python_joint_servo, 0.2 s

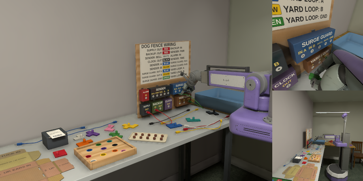R joints 24 86 52 -16 -41 72, 682 -288 167, 54 16 -83, 24 -97 -3, 0, tips 16 39 121, 16 62 122, 7 33 70, -8 28 64, -17 31 57. Torso joints 686. Base. Camera -271 1321 626, 64 -73 -22, -75 -66 -3
arm.servo_j([0.417, 1.500, 0.052, -0.287, -0.715, 1.264])
arm.gripper.move(0.000)
arm.move_thumb(0.016, 0.039, 0.121)
arm.move_index(0.016, 0.062, 0.122)
arm.move_middle(0.007, 0.033, 0.070)
arm.move_ring(-0.008, 0.028, 0.064)
arm.move_little(-0.017, 0.031, 0.057)
torso.move(0.686)
base.move(0.000, 0.000, 0.000)

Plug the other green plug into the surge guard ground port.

arm.servo_j([0.471, 1.532, 0.064, -0.383, -0.781, 1.405])
arm.move_thumb(0.018, 0.054, 0.115)
arm.move_index(0.018, 0.047, 0.118)
arm.move_middle(0.006, 0.033, 0.071)
arm.move_ring(-0.008, 0.029, 0.063)
arm.move_little(-0.017, 0.031, 0.058)
